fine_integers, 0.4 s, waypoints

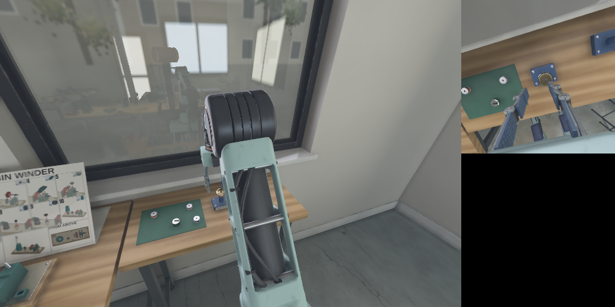R 551 -86 122, 0 0 -100, -13 -99 0, 51. Base. Camera 3 97 592, 80 -37 -48, -42 -91 0
55105,-8599,12228,31317,-2010,22,5074,0,0,0

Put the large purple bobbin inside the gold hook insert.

52334,-728,10601,31349,-1859,-83,4142,-7,8,0
